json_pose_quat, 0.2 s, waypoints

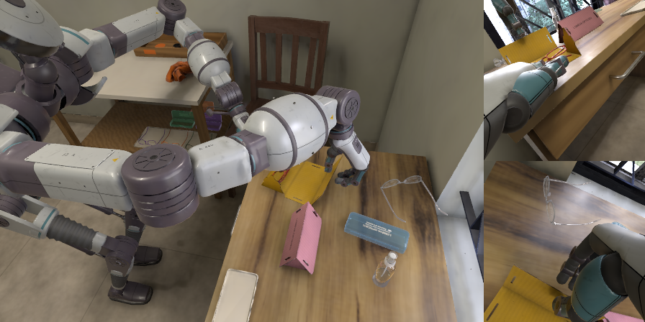R 925 -36 841, -35 17 -92, 82 -41 -39, 20, tips 22 38 153, 30 79 155, 6 78 154. L 657 157 707, 6 -33 -94, -70 65 -28, 35, tips 73 -128 91, 37 -178 119, 7 -190 126. Base. Camera 766 -667 1548, -12 69 -71, 99 8 -10
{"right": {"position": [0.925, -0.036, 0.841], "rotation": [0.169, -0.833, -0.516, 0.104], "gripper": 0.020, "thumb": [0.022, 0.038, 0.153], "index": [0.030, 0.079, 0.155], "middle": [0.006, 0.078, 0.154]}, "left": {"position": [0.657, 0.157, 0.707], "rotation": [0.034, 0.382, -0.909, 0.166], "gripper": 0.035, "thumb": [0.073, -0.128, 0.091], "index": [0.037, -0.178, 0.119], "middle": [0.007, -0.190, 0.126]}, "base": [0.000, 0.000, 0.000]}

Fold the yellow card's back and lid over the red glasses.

{"right": {"position": [0.920, -0.032, 0.824], "rotation": [0.167, -0.834, -0.516, 0.103], "thumb": [0.022, 0.037, 0.153], "middle": [0.006, 0.079, 0.154]}, "left": {"position": [0.654, 0.158, 0.696], "rotation": [0.056, 0.391, -0.909, 0.136], "gripper": 0.020, "thumb": [0.072, -0.128, 0.091], "index": [0.037, -0.177, 0.119], "middle": [0.003, -0.168, 0.145]}}
